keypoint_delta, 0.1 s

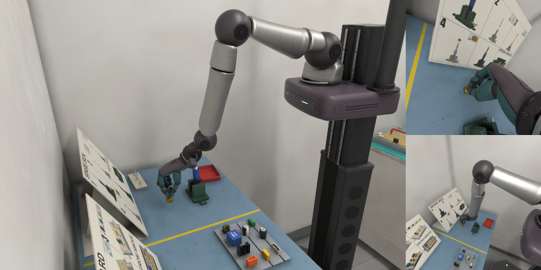R -133 584 892, -8 100 0, -99 -8 11, 0, tips 16 39 124, 21 53 125, 4 56 125, -12 49 122, -28 52 110. Base. Camera 660, -1 38 92, 100 3 0

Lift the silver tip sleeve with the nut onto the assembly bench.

R501522499493500503502501502t498507498i499498500m500494498l500500500 B500500500
